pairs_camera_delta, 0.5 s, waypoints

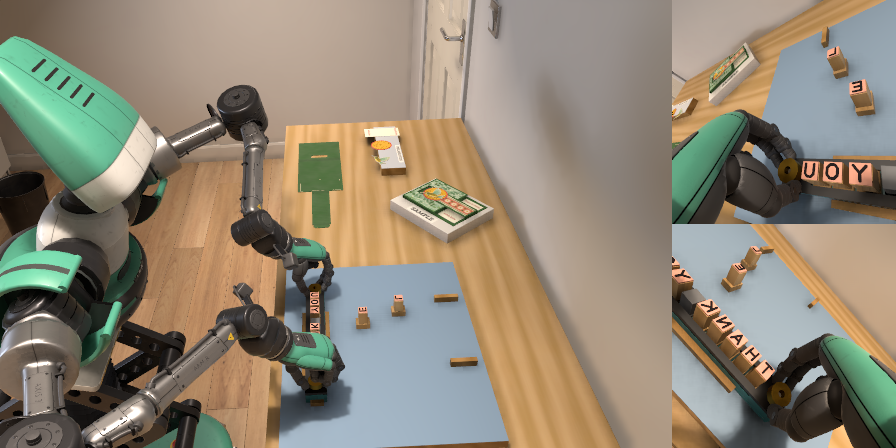R -37 274 1089, 6 81 58, 94 -24 23, 20, tips 15 29 124, 24 64 126, 6 63 125, -10 40 61, -21 40 54. L -45 132 1296, 8 81 58, -83 38 -41, 20, tips 15 -29 124, 24 -63 125, 6 -63 125, -10 -40 61, -21 -40 56. Base. Camera 899, -3 -82 -56

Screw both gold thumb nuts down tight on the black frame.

R: position x=-1 y=-1 z=+0 rotation rx=+1.8 ry=+45.8 rz=+32.0 grip=-15 thumb thumb_x=+2 thumb_y=+13 thumb_z=-4 index index_x=-1 index_y=-8 index_z=-3 middle middle_x=+0 middle_y=-8 middle_z=-2 ring ring_x=-1 ring_y=+2 ring_z=-4 little little_x=+0 little_y=+1 little_z=-3 | L: position x=+0 y=+1 z=-1 rotation rx=+2.3 ry=+46.1 rz=+31.3 grip=-15 thumb thumb_x=+1 thumb_y=-13 thumb_z=-4 index index_x=-1 index_y=+8 index_z=-2 middle middle_x=+0 middle_y=+7 middle_z=-3 ring ring_x=+0 ring_y=-1 ring_z=-5 little little_x=+0 little_y=-1 little_z=-3 | base forward=+0 left=+0 turn_left=+0.0
